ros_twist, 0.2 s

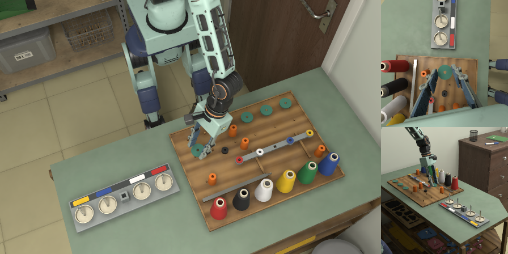R 500 -77 124, 6 -31 -95, -95 -30 4, 42. Base. Camera 993 -283 1221, -45 17 -87, 38 93 -2

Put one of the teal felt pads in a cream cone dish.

twist: {linear: {x: 0.021, y: -0.236, z: 0.003}, angular: {x: -0.11, y: -0.04, z: -0.12}}
gripper: {position: 0.038}
cmd_vel: {linear: {x: 0.000, y: 0.000}, angular: {z: 0.00}}
